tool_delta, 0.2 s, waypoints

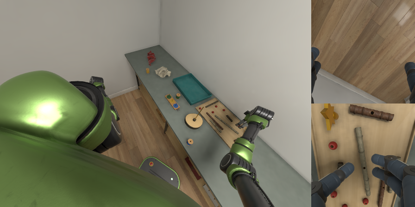R 642 739 315, -3 100 -2, -81 -4 -59, 26, tips 0 -23 146, 12 21 147, -12 21 147. L -486 783 525, 0 100 0, -53 0 -85, 126, tips 0 75 145, 12 -74 147, -12 -74 147. Base. Camera 856, 0 83 56, 100 0 0

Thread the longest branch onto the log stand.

R501498544500500500499t500501499i500500500m500500500 L499500500 B500500500
